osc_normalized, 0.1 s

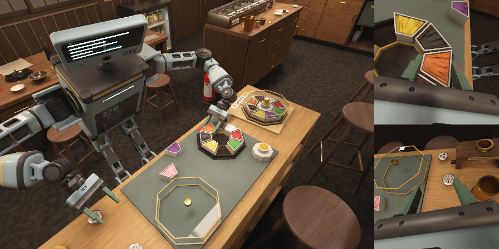R 554 -335 168, 79 22 -58, 27 -96 -1, 68. L 487 285 50, 1 -79 -62, -100 -1 0, 58. Base. Camera 990 -374 855, -52 51 -68, 72 69 -4

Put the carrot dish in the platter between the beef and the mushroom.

[0.000, 0.000, 0.000, 0.000, 0.000, 0.000, -0.24, 0.000, 0.000, 0.000, 0.000, 0.000, 0.000, -0.32, 0.000, 0.000, 0.000]
